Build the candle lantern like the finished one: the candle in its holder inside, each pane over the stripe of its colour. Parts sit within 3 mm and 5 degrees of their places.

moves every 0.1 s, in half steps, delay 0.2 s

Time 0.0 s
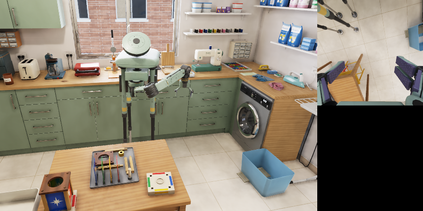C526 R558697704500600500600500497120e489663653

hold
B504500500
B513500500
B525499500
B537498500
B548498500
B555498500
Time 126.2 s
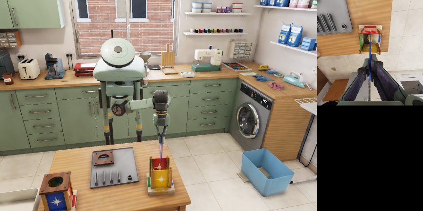C526 R507682514502597476599501511002e508666608

R530514497
R510510498
R501506499500500500500
R500502500
hold
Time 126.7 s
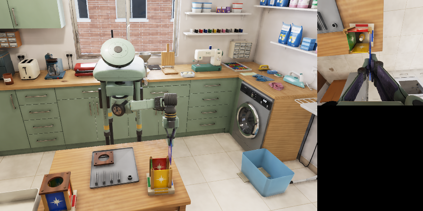C526 R520685513503597476599500511002e508668607

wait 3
R497504500
R497508500
R499510501499500501500
R500510500
R500510500
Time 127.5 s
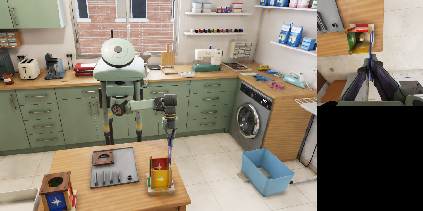C526 R519686513503597476599500511002e509669608

R500510500
R500510500
R500510500
R500510500
R501510501
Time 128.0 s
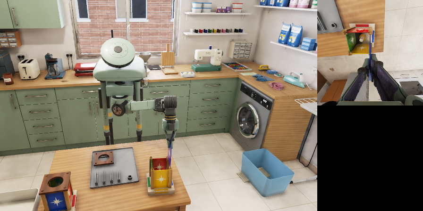C526 R519689513502597476599501511002e510671608

R501512501
R500500500
hold
hold
hold
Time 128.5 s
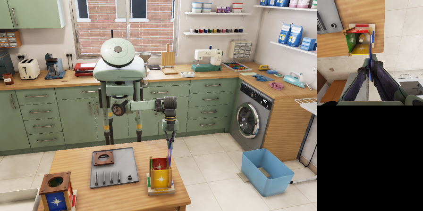C526 R519690514502597476599501511002e510672609

hold
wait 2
R500498500
R500496500
R501496499
R501496499500500497500
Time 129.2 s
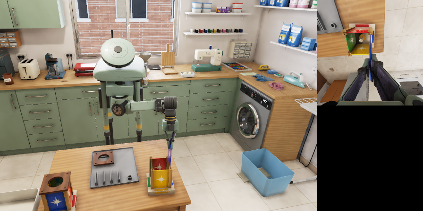C526 R519690514502597476599501511002e510672609

hold
R500500500
R501504501
R500508500
R500510500
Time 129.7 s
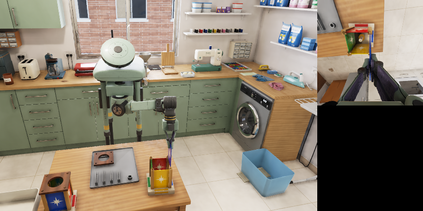C526 R519690513503597476599500511002e510671608

R500512500
R500510500
R500508500
hold
R501502501
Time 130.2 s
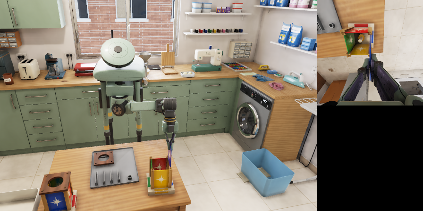C526 R519692513503597475599500511002e511673609

hold
R500500500
R499502499
R499510499
R500520500
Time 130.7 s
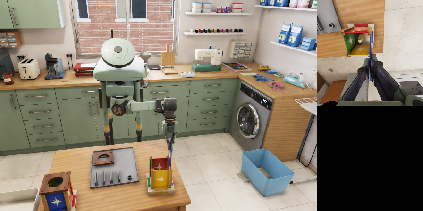C526 R520693513503597475599500511002e511674609

R501536501
R500550500e511524512
R500558500
R500558500
R500560500
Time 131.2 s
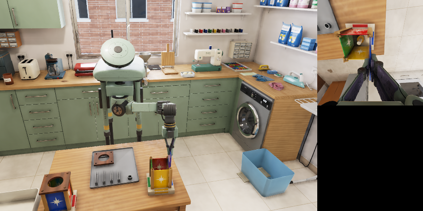C526 R520702513503597476599499511002e512678611

R500558500
R500558500e508528510
R501556501e506526511
R500546500e505524507
R500536500e503520506
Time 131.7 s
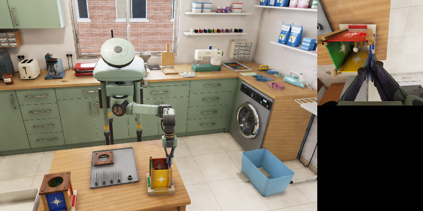C526 R520718513503597476599499511002e515687614

R500518500
R499510501
R500502500
hold
hold
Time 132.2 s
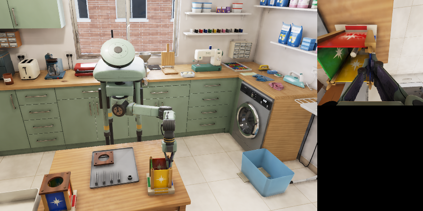C526 R519725513503597475599500511002e516692615

hold
R500502500500500500513
hold
hold
hold
R500498500
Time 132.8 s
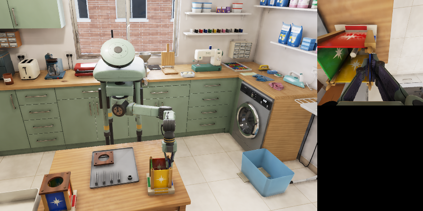C526 R520726513503597476599500511008e516692615

hold
R500494500
R500486500
R500474500
R500458500
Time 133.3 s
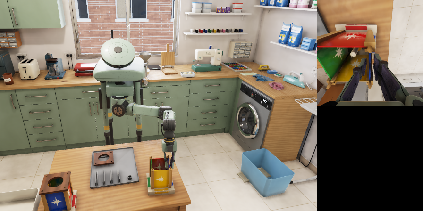C526 R520725513503597476599500511019e516691615

R492450500500504500525
R476450500501508499500
R453460501501516496500e495472493
R431474502503524494500e496476496
R414486506503530494500
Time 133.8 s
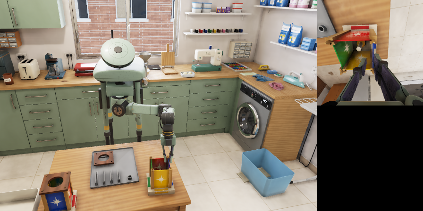C526 R516713513503597476600499506019e515686613

R400496509503536494500
R394500512503538494500
R395504515504536493500e493496483
R396510519505536494500e494492486
R398514524504536496500
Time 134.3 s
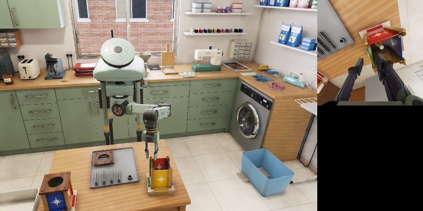C526 R490710516502597477596492475040e514684611

R398518526506536497500
R400522531507538495500
R405526533507536495500e490502478
R404530537507536498500
R407532540507534498500
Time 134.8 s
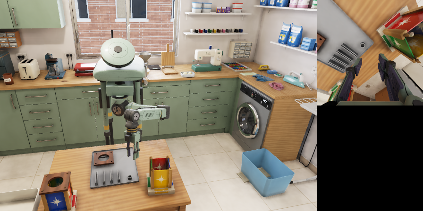C526 R465714522500598481583489446044e511684605

R409538544508534497500
R412542547508536497500e484508470
R415544550508536497500e481510467
R420544549508532497500e480520463
R423550552510532498500e474518460
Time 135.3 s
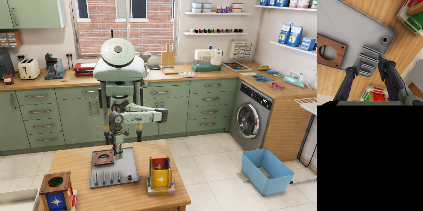C526 R437725536499599488557491418044e507687597

R426552555510532498500
R429554557510532498500
R440552548510528498500
R455550538508522500500
R473540524506514500500
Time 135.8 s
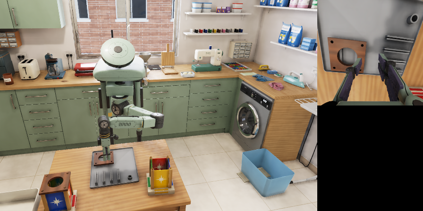C526 R418738549500600496533496406044e500692587

R486530512
R496516504
R500506500
hold
hold
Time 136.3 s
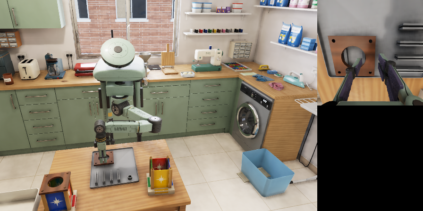C526 R411748555500600500521500402044e497697582

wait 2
R500508500500502500500
R500518500
R499524501e501506501
R499526501e501506501
R500524500
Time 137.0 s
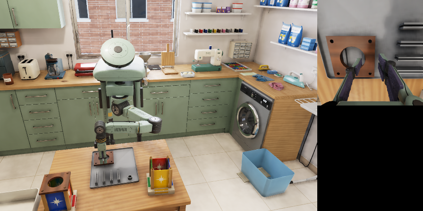C526 R411749555500600500521500402044e497698582

R500518500
R500510500
hold
hold
R500500500500500500460
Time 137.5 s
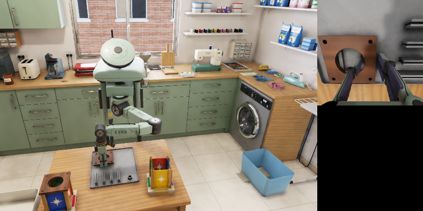C526 R411755555500600500521500402044e497700582

R500500500500500500460
R500500500500500500460
R500500500500500500464
hold
hold
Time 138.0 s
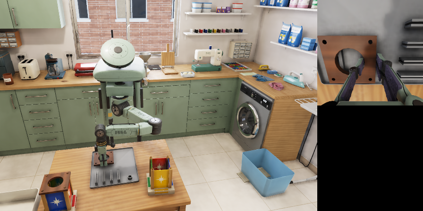C526 R411755555500600500521500402028e497700583

hold
hold
hold
hold
R500492500
R499484499
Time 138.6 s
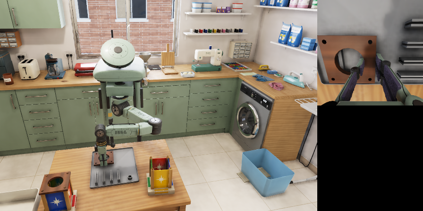C526 R411755555500600500521500402027e497700583

R501474499500498500500
R504462498
R515450495500492500500
R526442489500486500500
R542434484500480500500e518462525
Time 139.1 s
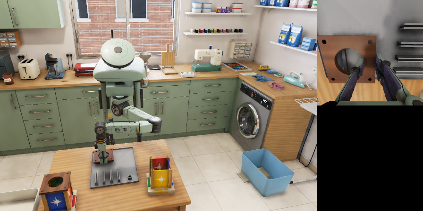C526 R412748555500600500522500402027e497698583

R553428480500474500500e529438540
R561424477500470500500e526418548
R562424476501468499500e524436546
R562426476501468499500e516438544
R565426475500466500500e513426552
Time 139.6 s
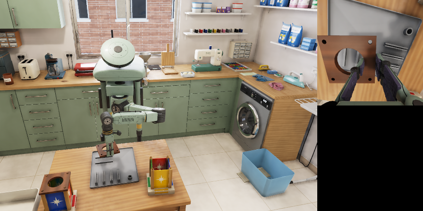C526 R425729549500600500544500410027e503684591

R567428474500466500500e511440548
R569436474500468500500e507464536
R575454471500468500500e509482529
R582470469500468500500e510490528
R589484467500468500500e511496526
